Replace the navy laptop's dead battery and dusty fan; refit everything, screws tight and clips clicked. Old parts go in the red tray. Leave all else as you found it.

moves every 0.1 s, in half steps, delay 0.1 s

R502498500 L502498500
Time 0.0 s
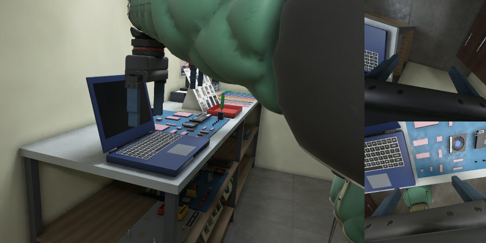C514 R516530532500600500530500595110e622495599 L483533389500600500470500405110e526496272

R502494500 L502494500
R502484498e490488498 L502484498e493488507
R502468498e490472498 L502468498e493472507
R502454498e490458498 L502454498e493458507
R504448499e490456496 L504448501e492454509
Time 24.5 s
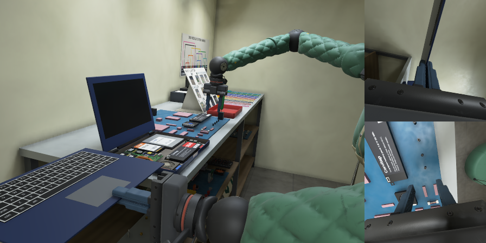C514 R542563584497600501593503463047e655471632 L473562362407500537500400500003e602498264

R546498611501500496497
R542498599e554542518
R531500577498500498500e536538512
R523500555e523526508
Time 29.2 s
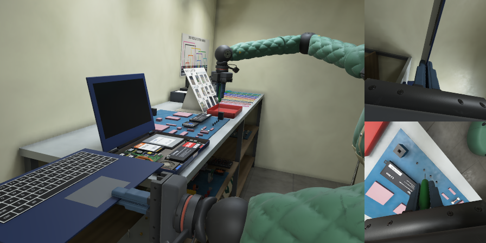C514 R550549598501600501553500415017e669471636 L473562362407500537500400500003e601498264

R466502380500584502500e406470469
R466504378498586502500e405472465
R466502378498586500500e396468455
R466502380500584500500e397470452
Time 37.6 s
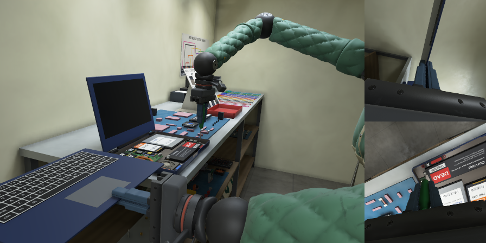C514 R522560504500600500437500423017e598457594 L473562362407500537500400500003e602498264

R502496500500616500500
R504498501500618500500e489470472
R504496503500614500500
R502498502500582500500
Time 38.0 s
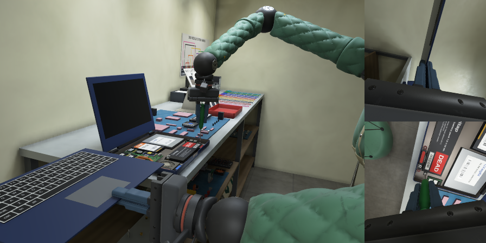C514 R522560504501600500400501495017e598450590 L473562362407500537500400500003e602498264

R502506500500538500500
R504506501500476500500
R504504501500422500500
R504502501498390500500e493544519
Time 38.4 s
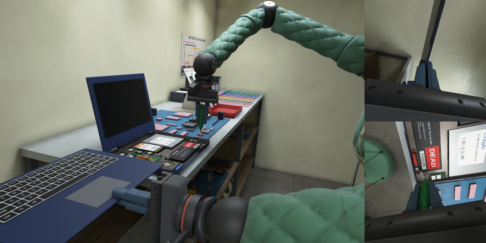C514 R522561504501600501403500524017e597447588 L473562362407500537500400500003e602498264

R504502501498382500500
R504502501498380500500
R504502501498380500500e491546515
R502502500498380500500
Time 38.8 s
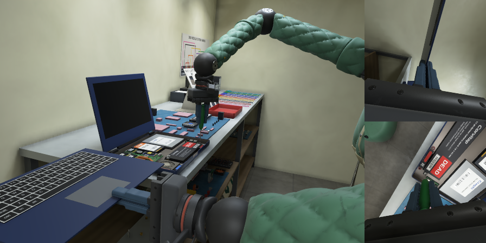C514 R522561504500600501415501447017e598454592 L473562362407500537500400500003e602498264

R504502501498378500500
R504502501498380500500e492542511
R504502501498380500500
R504502501498382500500e491534505
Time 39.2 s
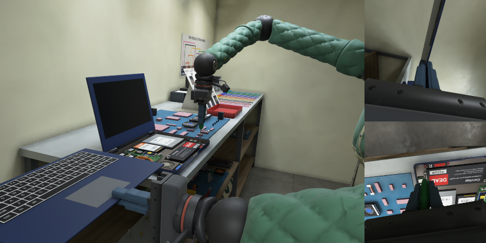C514 R522561504500600501484501401017e598461595 L473562362407500537500400500003e602498264

R504502501498380500500
R504502501498378500500
R502502500500382500500e489534502
R502502500498384500500
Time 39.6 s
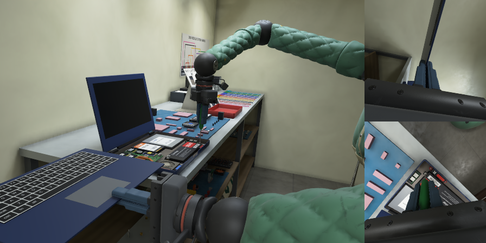C514 R522561504500600501563501422017e598466598 L473562362407500537500400500003e602498264

R502502502498386500500e492526501
R504502503498386500500
R504502501500384500500
R502502500500386500500e492528501
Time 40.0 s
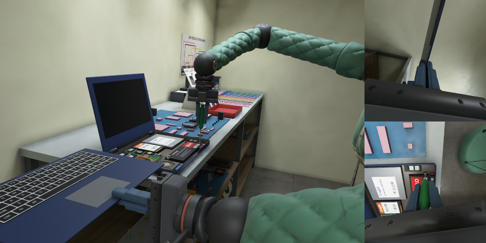C514 R522561504500600500600500492017e598470599 L473562362407500537500400500003e602498264

R502502502498386500500
R502502502498384500500
R502502500500386500500e490526498
R502502500500384500500
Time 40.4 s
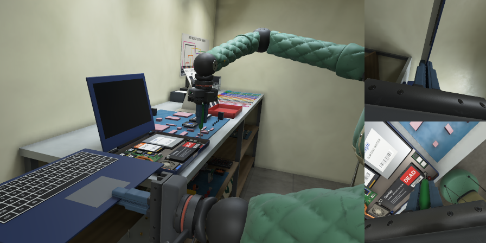C514 R522561504500600500575500566017e598475601 L473562362407500537500400500003e602498264

R502502500500384500500e490520496
R502502500498384502500
R504502501498386502500e494520499
R504502501498384502500
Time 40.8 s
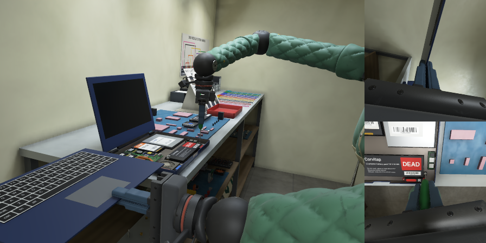C514 R522561504501600500503500600017e598477601 L473562362407500537500400500003e602498264

R502502500500386500500
R502502500500416500500e491516494
R502502500498462500500
hold
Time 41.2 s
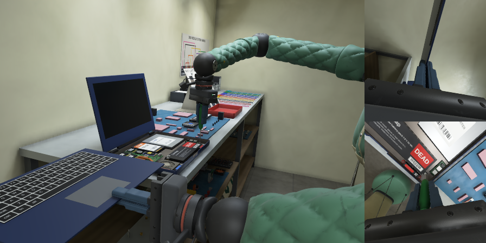C514 R522561504501600501436500577017e598480602 L473562362407500537500400500003e602498264

hold
R504498501
R502494500500506502500
R502494500500542502500
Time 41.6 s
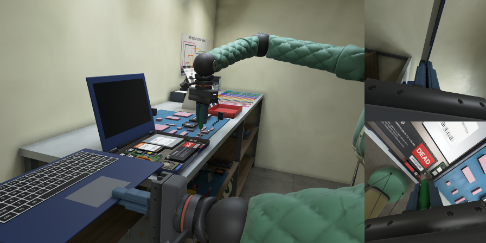C514 R522561504501600500433500574017e598479602 L473562362407500537500400500003e602498264

R502494500500584500500
R504496503498608500500e495490493
R504496503498614500500
R504496503500612500500
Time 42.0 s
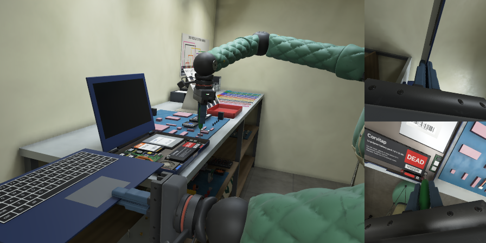C514 R522560504501600500477500597017e598478601 L473562362407500537500400500003e602498264

R504498501500614500500e490494488
R502498500500612500500
R502496500500614500500e492486488
R502496502500614500500
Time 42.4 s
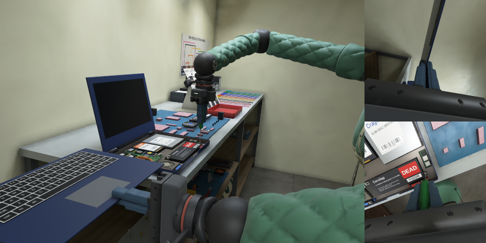C514 R522560504501600500562500578017e598475601 L473562362407500537500400500003e602498264

R504496503502612502500
R504498501500612500500e490488486
R504496501500614500500
R502496500500614500500
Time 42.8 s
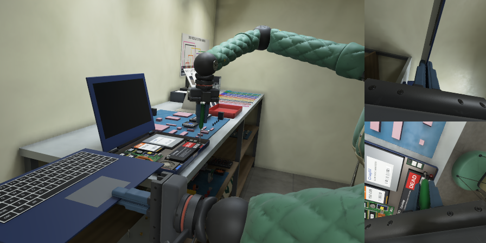C514 R522560504500600500600500509017e598471600 L473562362407500537500400500003e602498264

R504498501500612500500e492482486
R502498500500614500500
R502496500500612502500
R504496501500616500500
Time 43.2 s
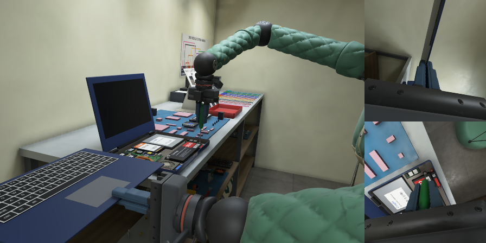C514 R522560504500600500575500434017e598467598 L473562362407500537500400500003e602498264

R504496503500616500500e491478482
R502496502500618500500
R502496500502616500500
R502498498500620500500e488480478
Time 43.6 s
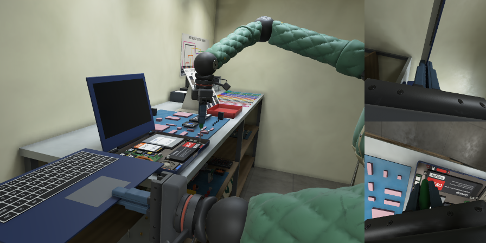C514 R522560504500600500502500400017e598462596 L473562362407500537500400500003e602498264

R502498500500620500500
R502496502500620500500
R504498503500620500500e490474476
R504496501500616500500
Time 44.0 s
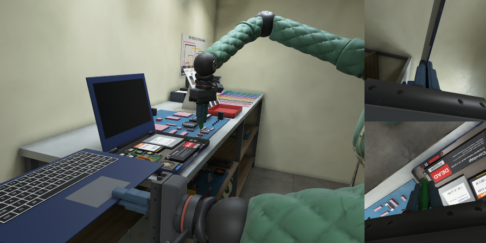C514 R522560504500600500425500433017e598456593 L473562362407500537500400500003e602498264

R502496500500616500500
R502496500500616500500e489470470
R502496502500610500500
R504502501500570500500
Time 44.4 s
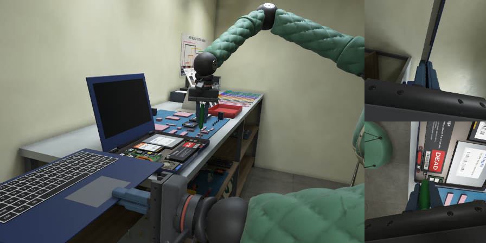C514 R522560504500600500401500511017e598448589 L473562362407500537500400500003e602498264

R504506501500520500500
R504506503500458500500
R502504500498410500500
R502504500498384500500e489550518
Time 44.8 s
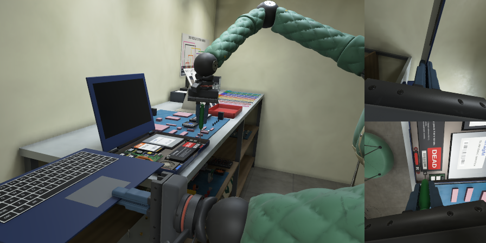C514 R522561504500600501401500511017e598447587 L473562362407500537500400500003e602498264

R502504500498380500500
R504504501498380500500
R504504501498378502500e491546515
R504504501498378502500
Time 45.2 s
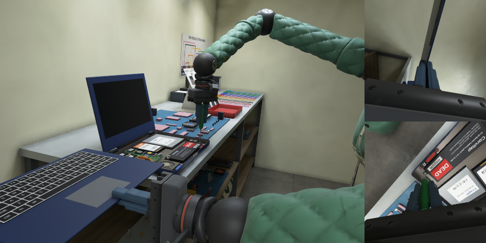C514 R522561504501600501425501433017e598454592 L473562362407500537500400500003e602498264

R504504501498380500500
R504504501498378500500e490542508
R504504501498378500500
R504504501498382500500
